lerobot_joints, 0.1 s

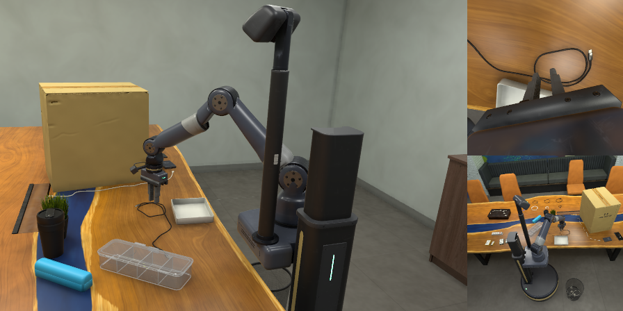R joints -55 54 67 0 58 -68, 376 453 832, 0 1 -100, 84 54 1, 22. Torso joints 467. Camera -1131 674 1491, 90 -33 -29, -33 -94 6
{"j1.pos": -55.1, "j2.pos": 54.3, "j3.pos": 67.4, "j4.pos": 0.1, "j5.pos": 57.8, "j6.pos": -67.5, "grip.pos": 20, "t1.pos": 466.7}

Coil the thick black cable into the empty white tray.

{"j1.pos": -60.7, "j2.pos": 50.6, "j3.pos": 74.7, "j4.pos": 0.3, "j5.pos": 54.2, "j6.pos": -80.3, "grip.pos": 20, "t1.pos": 466.7}
